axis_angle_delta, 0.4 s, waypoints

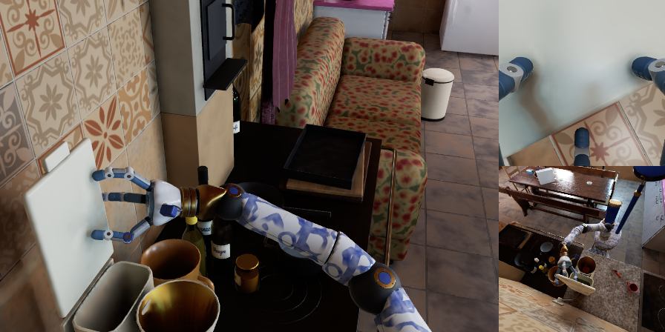R 794 -141 507, 84 50 18, 34 -76 55, 104, tips 0 -60 147, 52 30 146, -51 30 147. Camera 323 505 1074, 23 -81 -54, -96 -27 0

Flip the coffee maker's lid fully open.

position: 2.2 0.0 0.8; rotation: 0.36 -0.88 -0.30 1.9; gripper: 10.4; thumb: 0.0 0.0 0.0; index: -0.1 0.1 0.1; middle: 0.0 0.0 0.0
